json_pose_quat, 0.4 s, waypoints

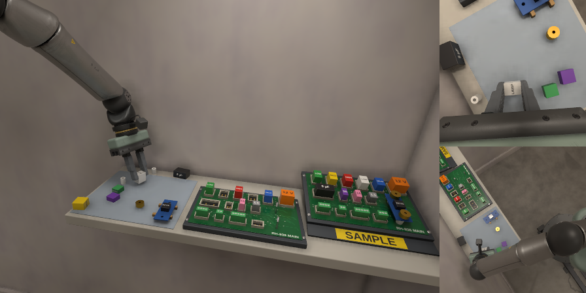R 581 172 32, 10 -33 -94, -95 -30 0, 27. Base. Camera 323 -486 401, 61 70 -37, 77 -63 6
{"arm": {"position": [0.581, 0.172, 0.032], "rotation": [0.104, 0.795, -0.582, 0.139], "gripper": 0.027}, "base": [0.000, 0.000, 0.000]}

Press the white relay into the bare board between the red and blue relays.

{"arm": {"position": [0.598, 0.149, 0.084], "rotation": [0.100, 0.805, -0.568, 0.140], "gripper": 0.000}}
